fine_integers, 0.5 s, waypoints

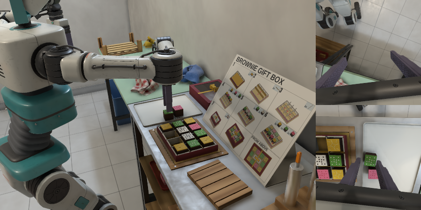R 441 -287 70, 0 0 -100, 59 81 0, 46. L 330 290 237, 0 0 -100, 0 100 0, 128. Base. Camera -307 -999 620, 62 64 -47, 69 -72 -8
44051,-28731,6998,-9668,-29854,61,4581,32986,29050,23655,-4,-31401,13,12800,0,0,0

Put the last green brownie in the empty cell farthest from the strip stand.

44473,-28163,6602,-9684,-29901,-9,4581,32996,29064,23664,-2,-31424,2,12800,-2,1,-1
